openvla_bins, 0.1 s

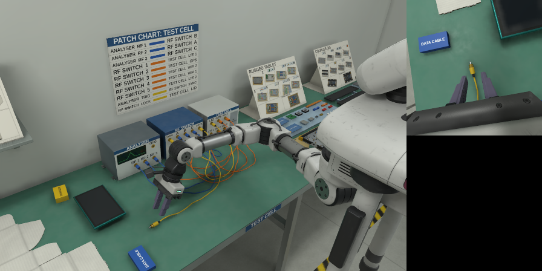R -153 256 1112, -35 90 24, -63 -42 65, 31. Base. Camera 1666, 2 -85 -52

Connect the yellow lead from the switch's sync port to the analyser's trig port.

128 128 128 128 128 128 72 128 128 128
